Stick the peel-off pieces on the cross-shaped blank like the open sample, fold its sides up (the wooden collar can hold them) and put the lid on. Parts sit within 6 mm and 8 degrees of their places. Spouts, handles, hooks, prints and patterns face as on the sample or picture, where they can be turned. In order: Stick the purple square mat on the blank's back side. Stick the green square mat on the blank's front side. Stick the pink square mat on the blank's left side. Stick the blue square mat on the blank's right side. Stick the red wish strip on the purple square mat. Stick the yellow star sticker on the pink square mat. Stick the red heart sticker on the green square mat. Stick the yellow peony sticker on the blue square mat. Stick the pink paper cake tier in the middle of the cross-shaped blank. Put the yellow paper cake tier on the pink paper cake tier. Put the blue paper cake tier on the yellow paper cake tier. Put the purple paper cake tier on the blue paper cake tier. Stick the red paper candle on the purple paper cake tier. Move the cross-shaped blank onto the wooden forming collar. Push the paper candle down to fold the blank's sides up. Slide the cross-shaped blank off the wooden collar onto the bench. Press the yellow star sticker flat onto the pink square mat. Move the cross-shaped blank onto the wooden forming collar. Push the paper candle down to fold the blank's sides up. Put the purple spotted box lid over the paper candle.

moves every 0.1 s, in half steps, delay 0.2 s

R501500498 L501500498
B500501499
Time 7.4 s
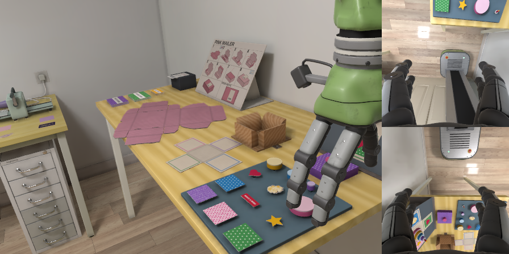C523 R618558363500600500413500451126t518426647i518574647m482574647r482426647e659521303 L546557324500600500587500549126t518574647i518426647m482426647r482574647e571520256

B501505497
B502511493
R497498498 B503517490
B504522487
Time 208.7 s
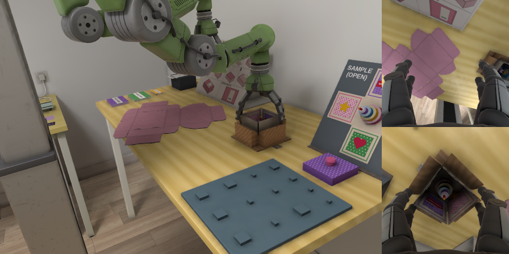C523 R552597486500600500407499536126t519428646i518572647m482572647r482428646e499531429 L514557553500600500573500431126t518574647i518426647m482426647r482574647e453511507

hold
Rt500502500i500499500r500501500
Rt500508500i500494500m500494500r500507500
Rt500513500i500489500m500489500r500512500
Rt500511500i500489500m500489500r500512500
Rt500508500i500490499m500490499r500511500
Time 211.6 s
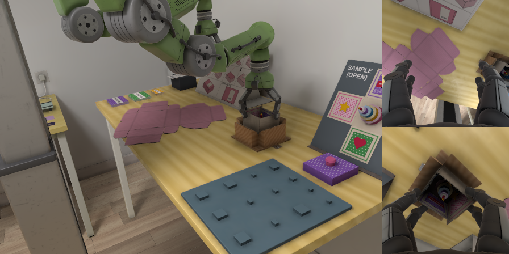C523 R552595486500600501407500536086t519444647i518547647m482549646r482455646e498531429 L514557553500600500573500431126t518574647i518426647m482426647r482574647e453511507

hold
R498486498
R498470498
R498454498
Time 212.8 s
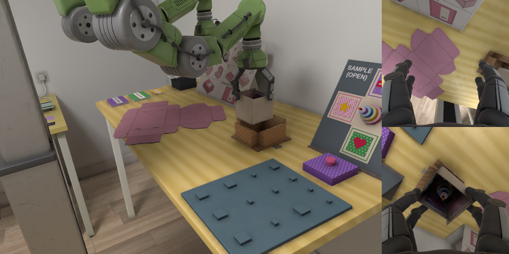C523 R545577482501600501407500536086t519444646i518547647m482549646r482455646e494531426 L514557553500600500573500431126t518574647i518426647m482426647r482574647e453511507

R442498472
R443500474
R443500474
R441500474
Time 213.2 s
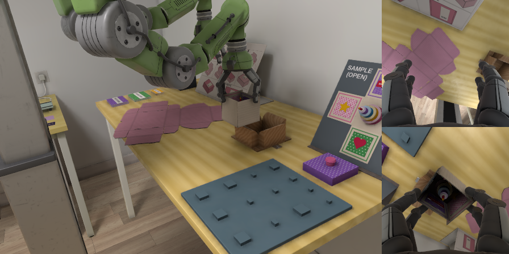C523 R532576477501600501407500536086t519444646i518547647m482549646r482455646e486535420 L514557553500600500573500431126t518574647i518426647m482426647r482574647e454511507

R441500474
R441500474
R441500474
R443502474
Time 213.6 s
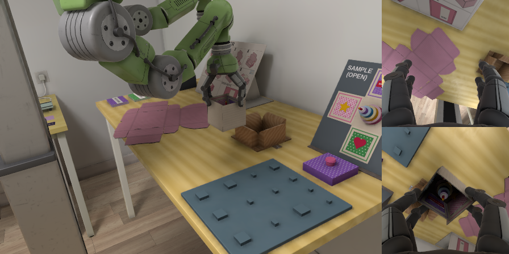C523 R520576472501600501407501536086t519444646i518547647m482549646r482455646e478538413 L514557553500600500573500431126t518574647i518426647m482426647r482574647e454511507

R443506474
R445514477
R449526477
R461538481
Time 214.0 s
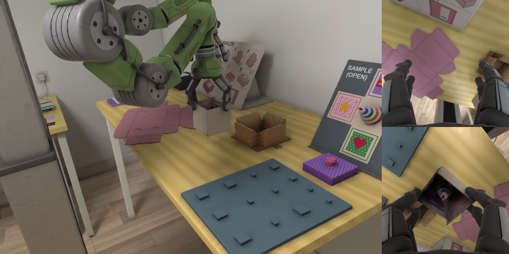C523 R507578466501600501407500536086t519444646i518547647m482549646r482455646e469541403 L514557552500600500573500431126t518574647i518426647m482426647r482574647e454511507

R472550487
R485556493
R494558497
R498550498
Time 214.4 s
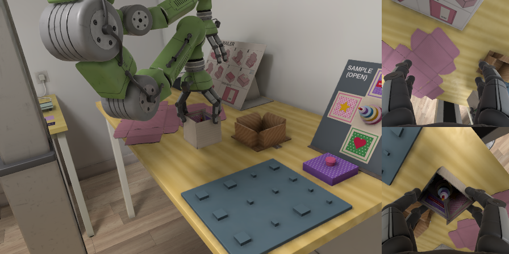C523 R500588464500600500407500536086t519444646i518547647m482549646r482455646e465546397 L514557552500600500573500431126t518574647i518426647m482426647r482574647e454511507

R498542498
R498530498500500500500
R498520498
hold
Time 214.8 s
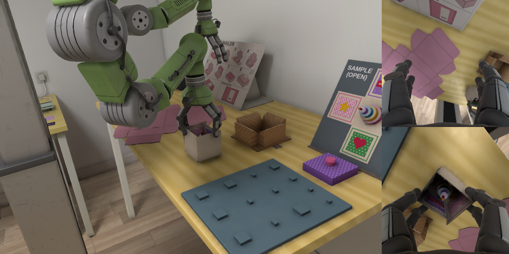C523 R500597464500600500407500536086t519444646i518547647m482549646r482455646e465548396 L514557553500600500573500431126t518574647i518426647m482426647r482574647e454511507

R498502498
hold
hold
Rt500501500m500498500
Rm500499500
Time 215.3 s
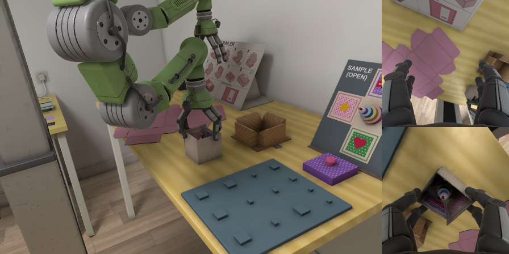C523 R500599464500600500407500536086t519444646i518547647m482550646r482455646e464548396 L514557553500600500573500431126t518574647i518426647m482426647r482574647e454511507

Rt500499500i500501500m500501500
Rt500498500i500502500m500502500r500498500
Rt500497500i500503500m500502500r500497500
Rt500497500i500503500m500503500r500496500
Rt500495500i500507500m500505500r500492500
Rt500494500i500511500m500509500r500488500
Rt500497500
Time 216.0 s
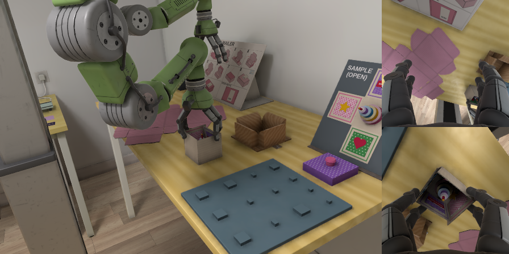C523 R500599463500600500407500536094t519440647i518550647m482553646r482450646e464548396 L514557552500600500573500431126t518574647i518426647m482426647r482574647e454511507

hold
Rt500501500
hold
Ri500501500m500501500r500498500
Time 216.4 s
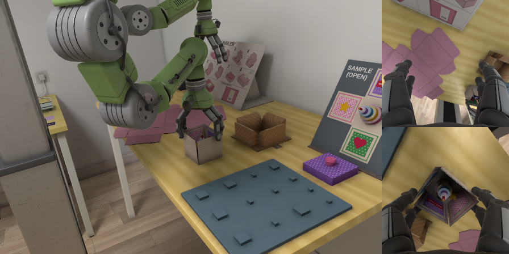C523 R500599463500600500407500536106t519437647i518559647m482560646r482441646e464548396 L514557552500600500573500431126t518574647i518426647m482426647r482574647e454511507

R500500498500496500500t500494500i500507500m500506500r500493500
R500500498500492500500t500489500i500512500m500512500r500488500
R498498500500490500500t500491500i500513500m500512500r500488500
R498498500500492500500t500494500i500508500r500492500
hold
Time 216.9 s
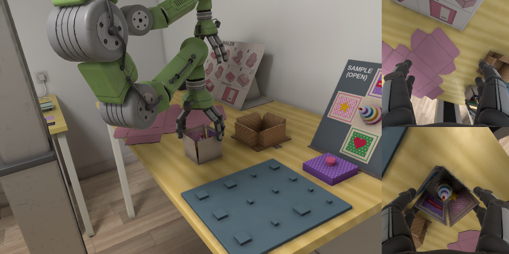C523 R500599463500600500406500534118t519432647i518566647m482566647r482434646e465548396 L514557552500600500573500431126t518574647i518426647m482426647r482574647e454511507

R498500498500498500500
hold
hold
R500498498
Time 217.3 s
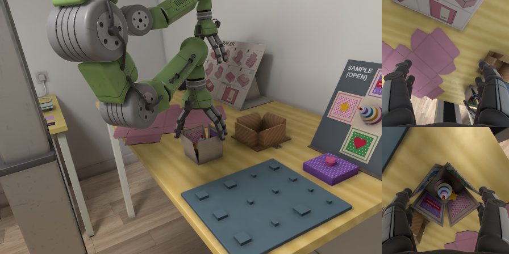C523 R500599464500600500405500530126t519426647i518575647m482574646r482426646e465548396 L514557553500600500573500431126t518574647i518426647m482426647r482574647e454511507

R500496498
R498492498
R498492498
R498490498
R498490498
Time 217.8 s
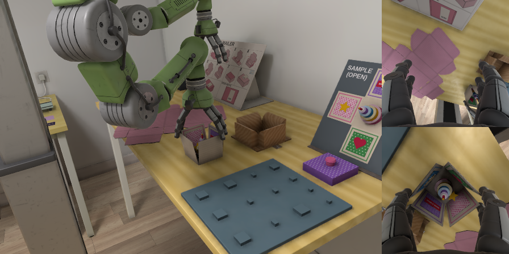C523 R500598464500600500405500530126t519426647i518574647m482574646r482426646e465548396 L514557553500600500573500431126t518574647i518426647m482426647r482574647e454511507

R498490498
R498490498
R500488500
R500488500
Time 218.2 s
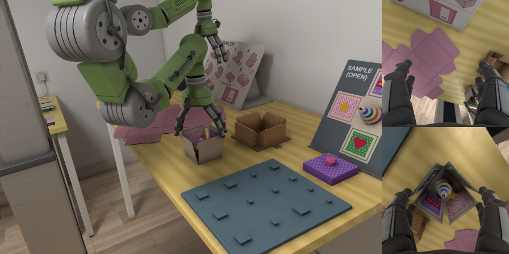C523 R500596463500600500405500530126t519426647i518574647m482574646r482426646e465548396 L514557552500600500573500431126t518574647i518426647m482426647r482574647e454511507

R498488498
R498488498
R498488498
R498490498
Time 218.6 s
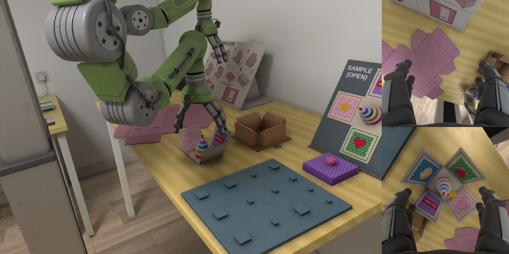C523 R500594463500600500405500530126t519426647i518574647m482574646r482426646e465547397 L514557553500600500573500431126t518574647i518426647m482426647r482574647e454511507

R500492498
hold
hold
hold
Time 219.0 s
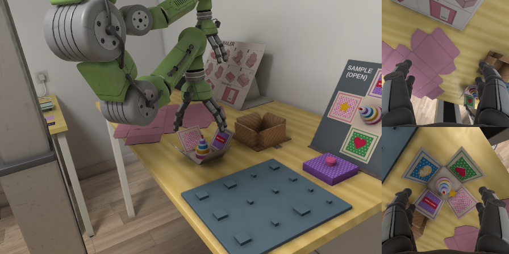C523 R500592463500600500405500530126t519426647i518574647m482574646r482426646e465547397 L514557552500600500573500431126t518574647i518426647m482426647r482574647e454511507

R498498500502498500500t500506500i500494500m500494500r500506500
R498498502502494500500t500512500i500488500m500488500r500512500
R498500502500492500500t500512500i500489500m500488500r500512500
R498500502500490500500t500510500i500490500m500489500r500511500
R496500501500488500500t500506500i500489500m500489500r500512500
